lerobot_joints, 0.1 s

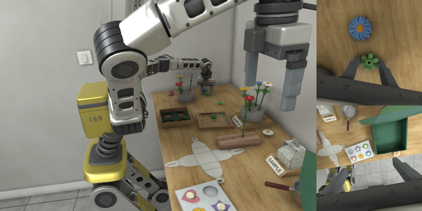R joints 1 141 6 69 139 -111 -9, 323 -461 1243, 0 0 -100, 0 -100 0, 110. L joints 82 50 -93 43 -95 75 56, 551 523 817, 8 15 -99, 88 -48 0, 46. Torso joints 348. Base. Camera 80 -827 1418, 9 90 -43, 99 -14 -9
{"right_j1.pos": 1.3, "right_j2.pos": 141.3, "right_j3.pos": 5.7, "right_j4.pos": 69.3, "right_j5.pos": 138.6, "right_j6.pos": -110.8, "right_j7.pos": -9.1, "right_grip.pos": 100, "left_j1.pos": 81.8, "left_j2.pos": 49.7, "left_j3.pos": -92.7, "left_j4.pos": 42.7, "left_j5.pos": -95.4, "left_j6.pos": 74.6, "left_j7.pos": 55.8, "left_grip.pos": 42, "t1.pos": 348.1, "forward.pos": 0.0, "left.pos": 0.0, "turn_left.pos": 0.0}

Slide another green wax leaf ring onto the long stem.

{"right_j1.pos": 1.3, "right_j2.pos": 141.3, "right_j3.pos": 5.7, "right_j4.pos": 69.3, "right_j5.pos": 138.6, "right_j6.pos": -110.8, "right_j7.pos": -9.1, "right_grip.pos": 100, "left_j1.pos": 81.6, "left_j2.pos": 49.6, "left_j3.pos": -92.7, "left_j4.pos": 42.5, "left_j5.pos": -95.3, "left_j6.pos": 74.3, "left_j7.pos": 55.7, "left_grip.pos": 39, "t1.pos": 348.1, "forward.pos": -0.1, "left.pos": 0.0, "turn_left.pos": 0.0}
